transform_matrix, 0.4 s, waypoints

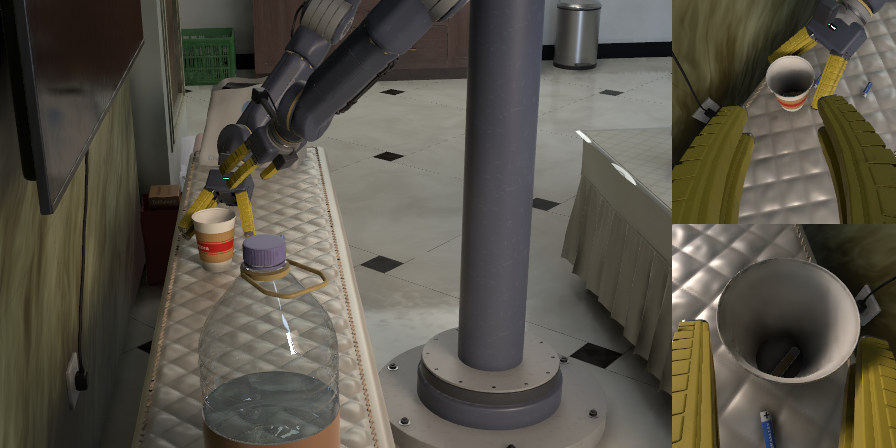R 603 -120 62, 49 64 -59, 79 -61 0, 110. L 578 10 235, 23 -73 -65, -95 -30 0, 59. Camera 1168 1697 821, -39 -85 -36, -91 42 -1
right matrix: 0.359 0.794 0.490 0.603 0.470 -0.608 0.640 -0.120 0.806 0.000 -0.591 0.062; gripper: 0.110
left matrix: 0.194 -0.954 0.230 0.578 -0.616 -0.301 -0.728 0.010 0.764 0.000 -0.645 0.235; gripper: 0.059

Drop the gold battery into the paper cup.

right matrix: 0.359 0.795 0.489 0.562 0.468 -0.606 0.643 -0.171 0.808 -0.001 -0.590 0.089
left matrix: 0.194 -0.954 0.230 0.579 -0.615 -0.301 -0.729 0.010 0.764 0.000 -0.645 0.236; gripper: 0.058
